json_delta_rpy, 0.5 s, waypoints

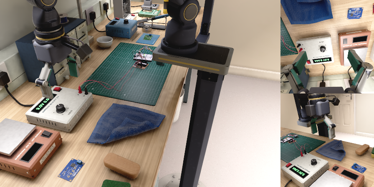R 312 394 164, 0 0 -100, 0 100 0, 96. Camera -82 781 519, 33 -74 -59, -91 -40 0

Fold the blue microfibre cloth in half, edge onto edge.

{"arm": {"position": {"x": -21.9, "y": -15.4, "z": -2.2}, "rotation": {"roll": -0.1, "pitch": 0.0, "yaw": 3.8}, "grip": 0.58}}
